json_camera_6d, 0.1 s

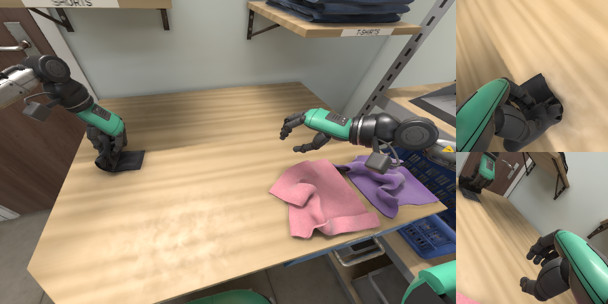R 167 -27 457, -36 39 85, -66 -75 6, 30, tips 15 24 124, 21 70 125, 4 69 125, -13 71 122, -28 72 109. L -348 -6 499, -43 67 60, -88 -14 -46, 8, tips 16 -36 124, 21 -60 126, 4 -58 125, -13 -55 122, -27 -55 109. Base. Head -12 36. Camera 1232, 4 -68 -73
{"right": {"position": [0.167, -0.027, 0.457], "rotation": [-0.657, 0.537, -0.529, -0.660, -0.749, 0.060], "gripper": 0.030, "thumb": [0.015, 0.024, 0.124], "index": [0.021, 0.070, 0.125], "middle": [0.004, 0.069, 0.125], "ring": [-0.013, 0.071, 0.122], "little": [-0.028, 0.072, 0.109]}, "left": {"position": [-0.348, -0.006, 0.499], "rotation": [0.226, 0.725, -0.650, -0.875, -0.142, -0.462], "gripper": 0.008, "thumb": [0.016, -0.036, 0.124], "index": [0.021, -0.060, 0.126], "middle": [0.004, -0.058, 0.125], "ring": [-0.013, -0.055, 0.122], "little": [-0.027, -0.055, 0.109]}, "base": [0.000, 0.000, 0.000], "head": [-0.211, 0.630]}

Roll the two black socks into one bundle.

{"right": {"position": [0.167, -0.027, 0.457], "rotation": [-0.657, 0.537, -0.529, -0.660, -0.749, 0.059], "gripper": 0.031, "thumb": [0.015, 0.024, 0.124], "index": [0.021, 0.069, 0.125], "middle": [0.004, 0.069, 0.125], "ring": [-0.013, 0.071, 0.122], "little": [-0.028, 0.073, 0.109]}, "left": {"position": [-0.343, -0.007, 0.498], "rotation": [0.217, 0.724, -0.655, -0.849, -0.192, -0.493], "gripper": 0.000, "thumb": [0.017, -0.052, 0.118], "index": [0.020, -0.050, 0.122], "middle": [0.005, -0.055, 0.124], "ring": [-0.013, -0.053, 0.121], "little": [-0.027, -0.055, 0.109]}, "base": [0.000, 0.000, 0.000], "head": [-0.210, 0.629]}
